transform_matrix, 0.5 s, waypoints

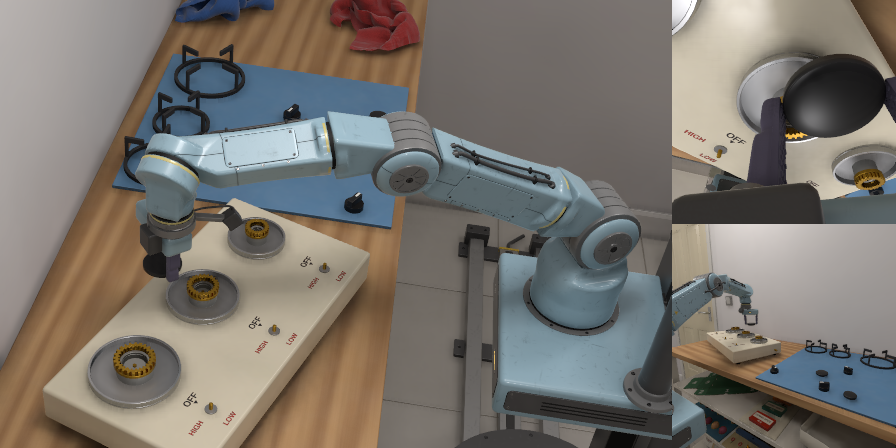R 707 246 155, 1 0 -100, 65 -76 1, 58. Base. Camera 420 1402 1252, 3 -77 -64, -99 -12 9
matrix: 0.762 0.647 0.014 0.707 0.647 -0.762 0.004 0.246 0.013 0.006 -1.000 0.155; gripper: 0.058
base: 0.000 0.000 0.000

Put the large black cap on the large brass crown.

matrix: 0.762 0.647 0.015 0.707 0.647 -0.762 0.003 0.245 0.014 0.007 -1.000 0.156; gripper: 0.054
base: 0.000 0.057 0.002
